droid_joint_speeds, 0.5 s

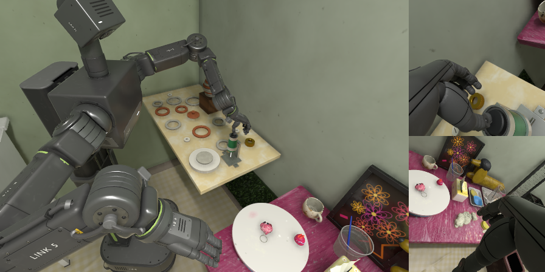R joints -60 76 87 121 86 -81 18, 382 -443 1147, 0 0 -100, 100 0 0, 81, tips 13 -10 103, 18 89 104, 3 90 105, -11 90 102, -24 88 86. L joints 105 35 -125 107 54 -63 102, 552 148 956, -1 0 -100, -97 -26 1, 40, tips 10 -15 103, 18 -67 105, 3 -67 105, -10 -67 102, -23 -68 92. Torso joints 755. Base. Camera 411 -611 1574, -3 76 -65, 100 5 2

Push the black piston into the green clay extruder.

[0.00, 0.01, 0.00, -0.01, 0.00, 0.00, 0.01, 0.00, 0.000, 0.000, 0.000, 0.000, 0.000, 0.000, 0.000, 0.000, 0.000, 0.000, 0.000, 0.000, 0.000, 0.000, 0.000, -0.04, -0.01, 0.00, -0.03, -0.03, 0.01, 0.02, 0.44, 0.007, 0.007, 0.001, 0.000, 0.000, 0.000, 0.000, 0.000, 0.000, 0.000, 0.000, 0.000, 0.000, 0.000, 0.000, -0.002, 0.000, 0.000, 0.000]
